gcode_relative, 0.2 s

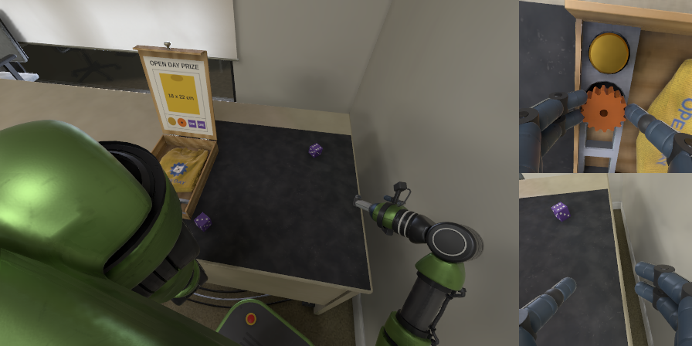R 563 -31 159, 69 33 -65, 43 -90 0, 62, tips 0 -40 145, 12 39 147, -12 39 147. L 206 608 56, 0 0 -100, 90 44 0, 40, tips 0 29 145, 12 -27 146, -12 -30 147. Base. Head 35 52. Camera 94 45 717, 50 36 -78, 58 -81 0

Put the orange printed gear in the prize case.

T1 G91 G1 X0.0 Y0.0 Z0.0 A0.0 B0.0 C0.0 S62.1
T2 G91 G1 X-0.1 Y0.2 Z-2.5 A0.0 B0.0 C0.0 S25.8
